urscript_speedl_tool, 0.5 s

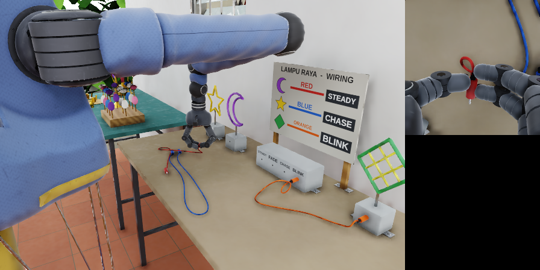R -23 512 1241, -1 100 3, -97 -1 23, 4, tips 0 -14 157, 15 11 160, -15 14 161. Base. Camera 562, -1 34 94, 100 2 0

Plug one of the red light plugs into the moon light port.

speedl(in_tool([-0.101, -0.084, 0.024, 0.04, 0.00, 1.38]), a=5)
rq_move(255)
set_thumb([0.000, 0.000, 0.000])
set_index([0.000, 0.000, 0.000])
set_middle([0.000, 0.000, 0.000])
set_base([0.000, 0.000, 0.000])
